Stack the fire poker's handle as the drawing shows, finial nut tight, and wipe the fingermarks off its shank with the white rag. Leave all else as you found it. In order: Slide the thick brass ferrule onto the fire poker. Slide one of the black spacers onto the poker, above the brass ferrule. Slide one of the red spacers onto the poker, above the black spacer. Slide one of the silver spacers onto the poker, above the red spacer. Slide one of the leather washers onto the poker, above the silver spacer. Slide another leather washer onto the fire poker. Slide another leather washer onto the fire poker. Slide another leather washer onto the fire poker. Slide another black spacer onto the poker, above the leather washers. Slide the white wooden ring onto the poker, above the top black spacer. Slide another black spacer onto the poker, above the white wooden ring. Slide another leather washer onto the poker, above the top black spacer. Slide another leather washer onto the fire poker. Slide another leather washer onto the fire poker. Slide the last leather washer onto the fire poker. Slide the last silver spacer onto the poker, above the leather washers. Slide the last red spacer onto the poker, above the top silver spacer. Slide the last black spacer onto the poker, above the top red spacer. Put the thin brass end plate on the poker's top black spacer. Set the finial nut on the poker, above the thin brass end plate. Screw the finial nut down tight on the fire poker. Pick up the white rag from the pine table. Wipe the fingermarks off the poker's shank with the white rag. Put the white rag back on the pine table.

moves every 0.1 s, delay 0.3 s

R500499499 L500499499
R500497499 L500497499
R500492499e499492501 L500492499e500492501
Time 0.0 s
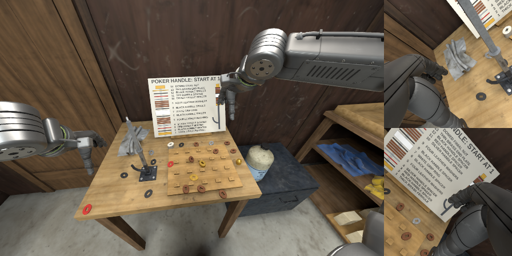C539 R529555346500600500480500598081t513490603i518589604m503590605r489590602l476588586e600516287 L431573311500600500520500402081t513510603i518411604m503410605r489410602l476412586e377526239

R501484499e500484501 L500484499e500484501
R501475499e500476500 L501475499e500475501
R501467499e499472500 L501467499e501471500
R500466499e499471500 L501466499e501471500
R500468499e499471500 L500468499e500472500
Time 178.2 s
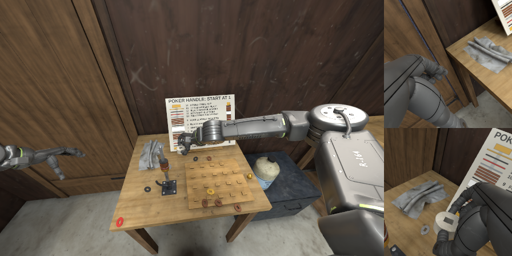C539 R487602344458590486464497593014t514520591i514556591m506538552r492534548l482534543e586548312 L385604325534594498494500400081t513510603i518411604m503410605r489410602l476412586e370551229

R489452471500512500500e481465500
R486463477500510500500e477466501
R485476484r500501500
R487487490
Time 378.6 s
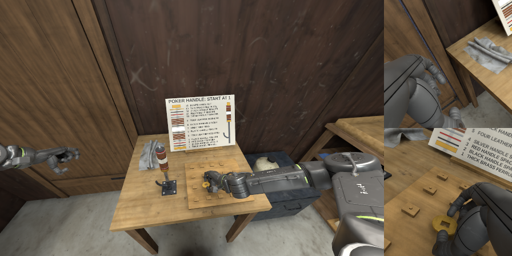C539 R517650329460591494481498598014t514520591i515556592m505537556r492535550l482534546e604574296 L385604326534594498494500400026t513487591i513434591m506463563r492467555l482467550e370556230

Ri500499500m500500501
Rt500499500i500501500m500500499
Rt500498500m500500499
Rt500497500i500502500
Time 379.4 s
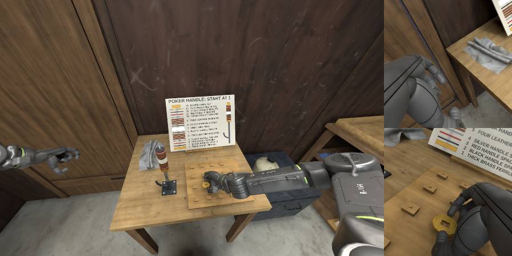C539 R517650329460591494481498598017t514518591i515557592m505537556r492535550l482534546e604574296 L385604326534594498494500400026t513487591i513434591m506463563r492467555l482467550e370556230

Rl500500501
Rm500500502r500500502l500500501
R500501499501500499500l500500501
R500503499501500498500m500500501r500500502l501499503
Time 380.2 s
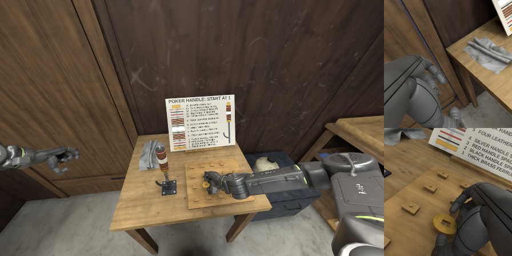C539 R517651329461592495481497598023t513515591i514563591m505537562r492533555l482533549e603574296 L385604326534594498494500400026t513487591i513434591m506463563r492467555l482467550e370556230

hold
hold
R501499499500499499500
hold
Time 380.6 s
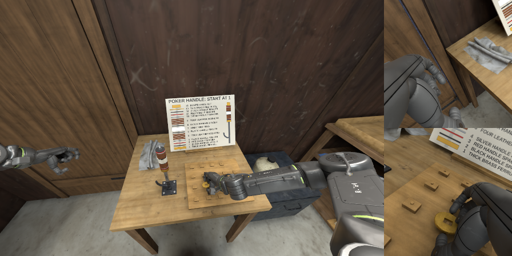C539 R516652329464593495481497598023t513515591i514563591m505537562r492533556l482533550e602575297 L385604326534594498494500400026t513487591i513434591m506463563r492467555l482467550e370556230

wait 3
Rt500506500i500495500
hold
Rt501505500i501495500
Rt501500500i501495500
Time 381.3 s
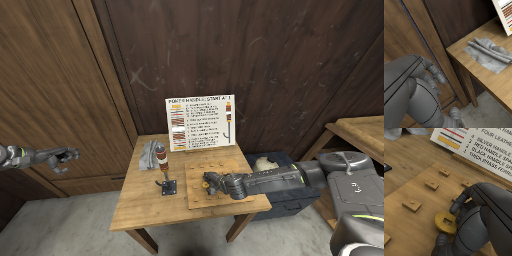C539 R517652329465593495480498598023t513515591i514563591m505537562r492533556l482533550e602575297 L385604326534594498494500400026t513487591i513434591m506463563r492467555l482467550e370556230

Rt500498500i500499500
Rt499501499i500497499m500500499r500500499l500500499
Rt500505498i501496498m500500497r500500497l500500498
hold
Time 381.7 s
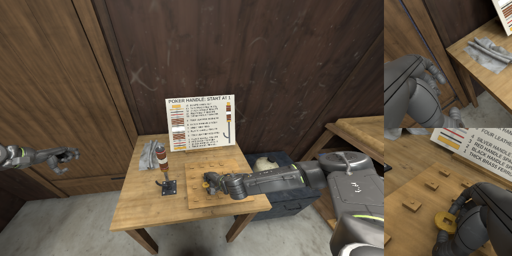C539 R517652329465593495480498598016t514519591i514558592m505537562r492533556l482533550e602575297 L385604326534594498494500400026t513487591i513434591m506463563r492467555l482467550e370556230

R500498499t501507498i501494498m500500497r500500497l501500498
R500495499m500500497l501500498
R499489500i501493498r500500498
R498480500i501493498m500500497r500500498l500500498
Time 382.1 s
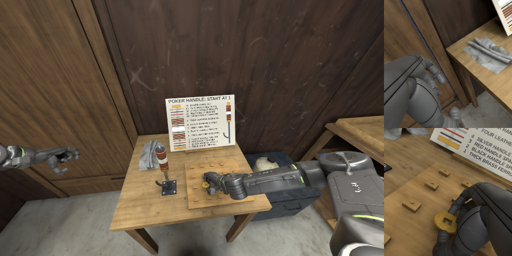C539 R517652329465593495480498598015t514520590i515557591m505537560r492533553l482533549e602575297 L385604326534594498494500400026t513487591i513434591m506463563r492467555l482467550e370556230

R494467501r500500498l500500498
R489455502500501500500e499478507
R484444503500502500500t500505498m500500498r500500498l500500498e496472511
R479437503500502500500e491470514
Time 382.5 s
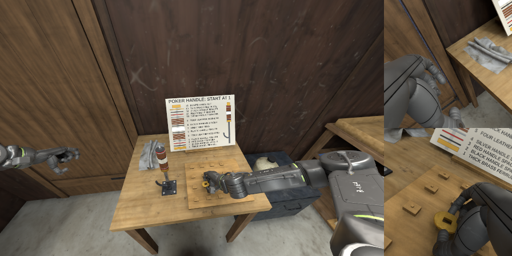C539 R516649329465593495480498598014t514520590i515557592m505537557r492533551l483533547e602573297 L385604326534594498494500400026t513487591i513434591m506463563r492467555l482467550e370556229

R476432503500502500500e489469515
R475430503500502500500m500501499r499501499l500501499e485467516
R474430503500503500500e483467517
R472431501500503500500e478465518 Le499499502
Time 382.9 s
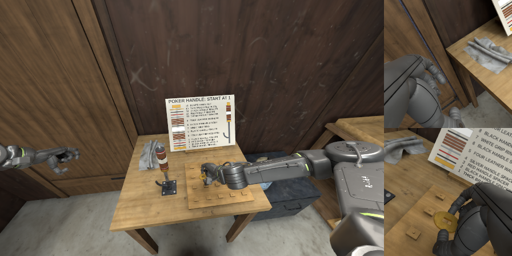C539 R512633330465593496482498598014t514521590i514557592m505537554r492533549l482533544e602566300 L385604326534594498494500400026t513487591i513434591m506463563r492467555l482467550e370556230

R468432499500503500500e474465519
R465434497501503500500r500501499l500501499e467464520
R462436495e463464519
R460440493500502501500e459456515
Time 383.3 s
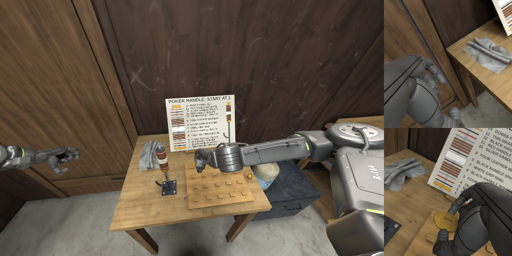C539 R503611332464593497485498599014t514521590i514557592m505538553r491534548l482534543e597555305 L385604326534594498494500400026t513487591i513434591m506463563r492467555l482467550e370556229

R461449492500502501500e458450510
R464460493e459451505
R470473494e465464503
R478486496500501500500e474479503
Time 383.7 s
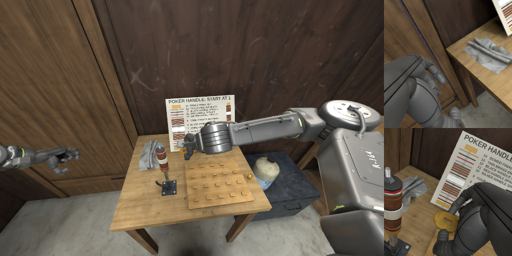C539 R491591331464593498488497599014t514521590i514557592m505538553r492535547l482535543e586543311 L386605326534594498494500400026t513487591i513434591m506463563r492467555l482467550e370556229

R487494498
hold
hold
hold
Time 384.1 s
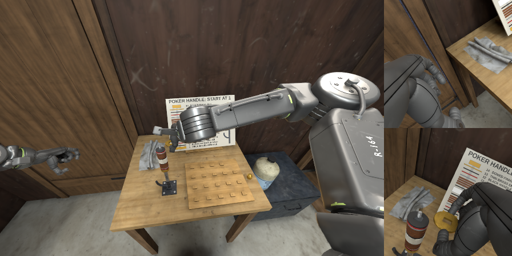C539 R481580329464593499489497599014t514521590i514557592m505538553r492535547l482535543e575530313 L386605326534594498494500400026t513487591i513434591m506463563r492467555l482467550e371556230

hold
R499499498
R497500498501500500500e494494499
R493500498e489490499
R490501498e485488499
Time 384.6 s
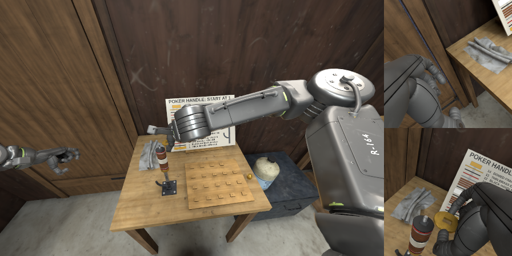C539 R479580329464593499490497599014t514521590i514557592m505538553r492535547l482535543e572530313 L386605326534594498494500400026t513487591i513434591m506463563r492467555l482467550e370556229

R487501497501501500500
R486501497
R488502497
R491503498501500500500
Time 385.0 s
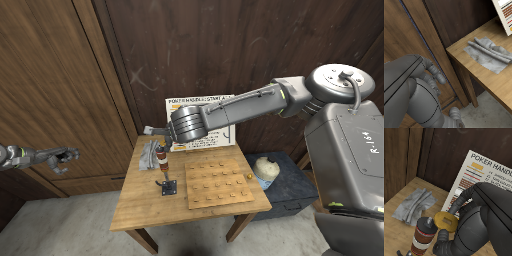C539 R477580329464593500490497599014t514521590i514557592m505538553r492535547l482535543e570527313 L386604326534594498494500400026t513487591i513434591m506463563r492467555l482467550e370556229

R495504498
R498506499501500501500
R500508499
R501510499
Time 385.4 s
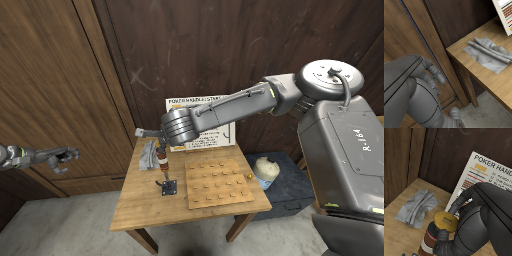C539 R472581328464593501491496599014t514521590i514557592m505538553r492535547l482535543e564526314 L386604326534594498494500400026t513487591i513434591m506463563r492467555l482467550e371556229

R502511499
R502510499
R502508499
R501505499
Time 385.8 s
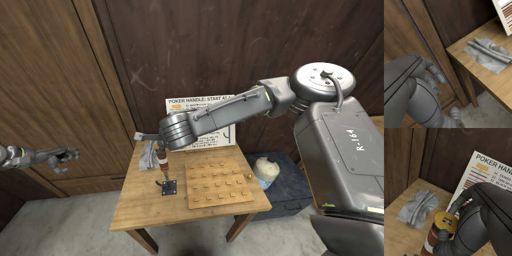C539 R471583328464593501491495599014t514521590i514557592m505538553r492535547l482535543e563527315 L386604326534594498494500400026t513487591i513434591m506463563r492467555l482467550e371556229

hold
hold
Rt500504499i501492496r500501500
hold
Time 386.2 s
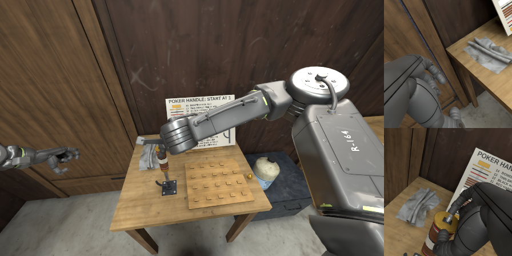C539 R472586328464593501491495599014t514521590i514557592m505538553r492535547l482535543e563529315 L386604326534594498494500400026t513487591i513434591m506463563r492467555l482467550e371556229

hold
R502500499t500502499i501496499
Rt500501500i500500501r500499500
R503500499t500499500i500501501
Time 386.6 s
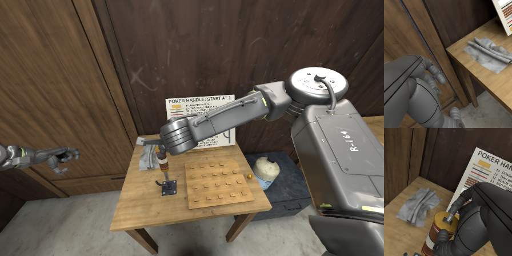C539 R471586328464593501491495599014t514520591i514557591m505538553r492536547l482535543e563529315 L386604326534594498494500400026t513487591i513434591m506463563r492467555l482467550e370556229

R503499499t500498500i500501500
R503499500t500497500i500502499
R504499500t499497500i499503499
R508498500t499495500i499506500m500499503r500500502l500499502
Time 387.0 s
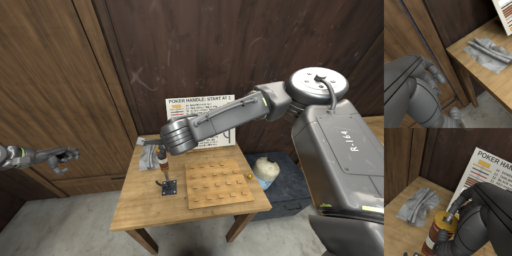C539 R472586328464593501491495599016t514520591i514558592m505538553r492535547l482535542e563529315 L386604326534594498494500400026t513487591i513434591m506463563r492467555l482467550e371556229

R514498500t499497500i499504500m500500505r500499505l500498504e512497496
R524499503500500499500m500500505r500499504l500499503
R533502507m500500505l501499505
R542508513500501497500m500499504r500501503
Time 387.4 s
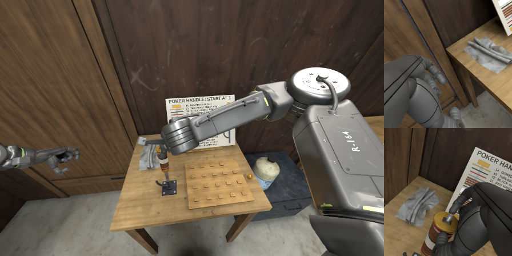C539 R473586328464593501491495599021t514516591i514562591m505538554r492535547l482535543e564529315 L386604326534594498494500400026t513487591i513434591m506463563r492467555l482467550e371556229

R548515519500501496500m500499503r500500504e541510489
R552522523500501494500r500500503
R554525527500501494500m500500501l500500501
R555528528500501493500
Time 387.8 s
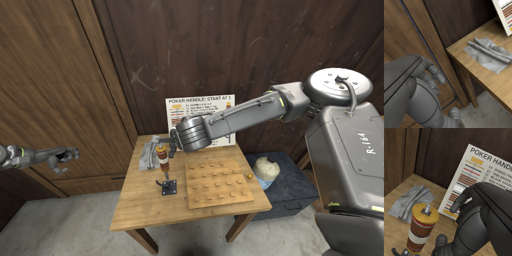C539 R482587331465594501491495599024t513514591i513564591m505537560r492534552l482533548e573530313 L386604326534594498494500400026t513487591i513434591m506463563r492467555l482467550e371556229

R556529529500501493500e537518484
R556529529500501493500e534515483
R556529528500501493500e532514482
R557529524500501493500e530515481
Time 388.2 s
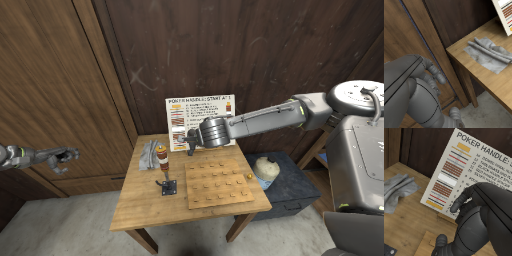C539 R498594339471596502491496600024t513514591i513564591m505537562r492534555l482533550e587535308 L386604326534594498494500400026t513487591i513434591m506463563r492467555l482467550e370556229

R558529518500501493500
R559529510500502494500e533524475
R560529501500502493500
R561529494500502493500
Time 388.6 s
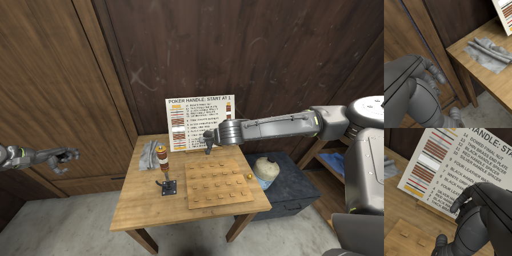C539 R516604348478598502492497600024t513514591i513564591m505537562r492534555l482533550e598540303 L385604326534594498494500400026t513487591i513434591m506463563r492467555l482467550e370556229

R562528490500501493500e535526461
R562529487500501493500e530524460
R562529486500501493500
R562529486499501493500
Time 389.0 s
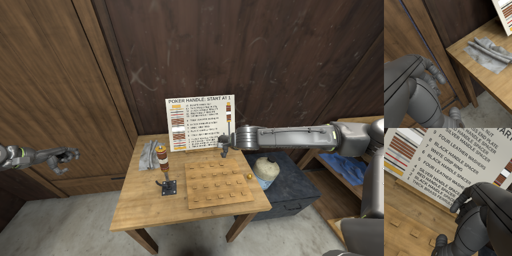C539 R535614350485599502493497600024t513514591i513564591m505537562r492534555l482533550e608547293 L385604326534594498494500400026t513487591i513434591m506463563r492467555l482467550e370556229

R561529486500501493500
R556530487500501494500
R549532488500501495500
R537533491500501496500
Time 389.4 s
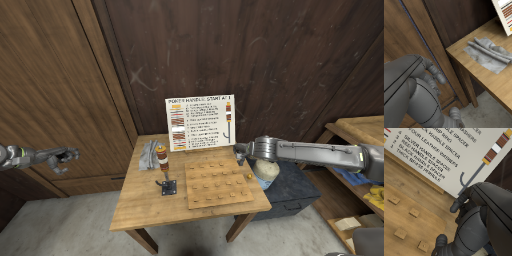C539 R555623346492600502494498600024t513514591i513564591m505537562r492534555l482533550e618554280 L385604326534594498494500400026t513487591i513434591m506463563r492467555l482467550e370556230

R526532494
R514526496500500498500
R507519498
hold
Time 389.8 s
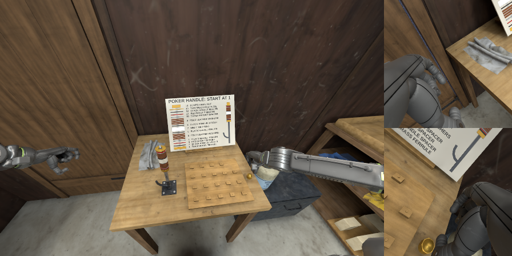C539 R571633343498600501495499600024t513514591i513564591m505537562r492534555l482533550e622558270 L385604326534594498494500400026t513487591i513434591m506463563r492467555l482467550e370556230

R501505499
hold
hold
hold
